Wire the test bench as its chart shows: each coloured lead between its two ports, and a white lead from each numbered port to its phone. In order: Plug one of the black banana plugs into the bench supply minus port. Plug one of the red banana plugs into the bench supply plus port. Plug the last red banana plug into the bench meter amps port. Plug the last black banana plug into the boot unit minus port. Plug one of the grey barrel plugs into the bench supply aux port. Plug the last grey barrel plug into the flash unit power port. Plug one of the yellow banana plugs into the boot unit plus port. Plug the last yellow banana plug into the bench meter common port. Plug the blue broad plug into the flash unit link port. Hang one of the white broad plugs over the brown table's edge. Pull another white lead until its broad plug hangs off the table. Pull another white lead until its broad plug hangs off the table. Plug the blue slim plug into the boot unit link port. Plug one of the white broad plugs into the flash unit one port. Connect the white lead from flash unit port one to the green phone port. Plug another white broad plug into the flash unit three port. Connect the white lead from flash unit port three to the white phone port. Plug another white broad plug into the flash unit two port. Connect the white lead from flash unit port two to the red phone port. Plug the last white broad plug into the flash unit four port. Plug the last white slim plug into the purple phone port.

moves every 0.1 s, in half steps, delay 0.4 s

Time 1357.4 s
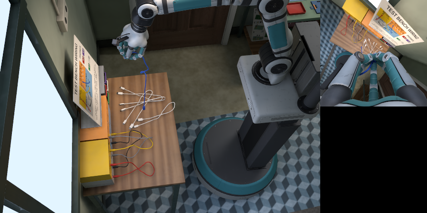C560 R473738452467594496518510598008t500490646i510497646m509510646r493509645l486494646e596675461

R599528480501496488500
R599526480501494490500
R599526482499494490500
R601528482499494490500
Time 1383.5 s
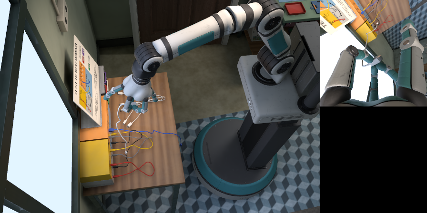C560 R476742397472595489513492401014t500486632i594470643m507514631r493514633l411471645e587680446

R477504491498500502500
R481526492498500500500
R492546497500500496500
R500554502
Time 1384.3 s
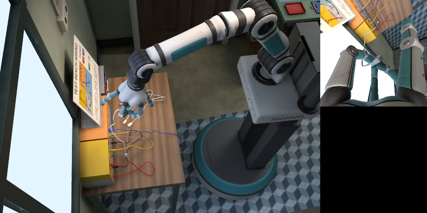C560 R472750395474596489513492401014t500486632i594470643m507514631r493514633l411471645e583683444

R502536502
R503534504500500500500
R503532504
R504528502
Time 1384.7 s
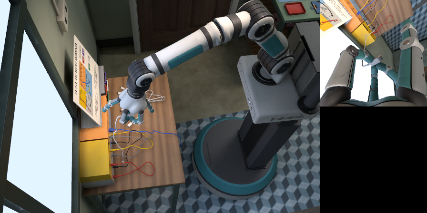C560 R472761395476596489512492401014t500486632i594470643m507514631r493514633l411471645e580684443

R504522502
R502510502
R502502502500500500500
hold
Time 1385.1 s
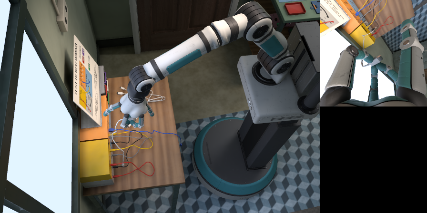C560 R472770395476596490512492401014t500486632i594470643m507514631r493514633l411471645e579685442

hold
hold
R503512504500500498500
R505532505502500496500
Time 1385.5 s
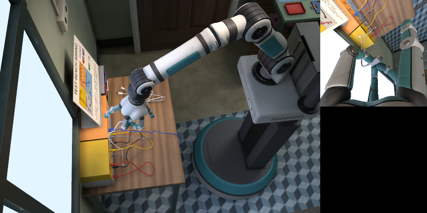C560 R472772395476596490512493401014t500486632i594470643m507514631r493514633l411471645e578686442

R507562505503500492500
R511590505503500490500
R515610508503500488500
R519618508505502489500
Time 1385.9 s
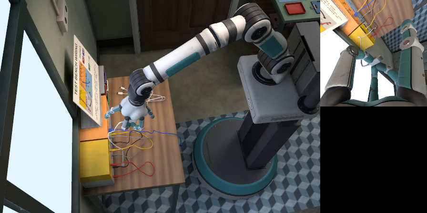C560 R473774395477597490512493401014t500486632i594470643m507514631r493514633l411471645e578686442

R529618510505502489500
R543614509503500488500
R559606509503500488500
R573600511503500490500
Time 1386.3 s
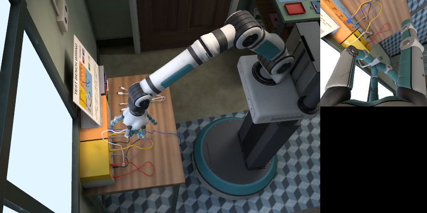C560 R475798396486599494511496401014t500486632i594470643m507514631r493514633l411471645e569693438

R583592510503500490500
R587588511503500492500
R589586511503500494500
R591586513502500496500
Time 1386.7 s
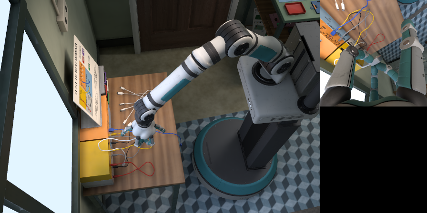C560 R485820398494600497511498401014t500486632i594470643m507514631r493514633l411471645e566698436

R589586511
R589586511500502498500
R591586511498502500500
R591586511496502503500
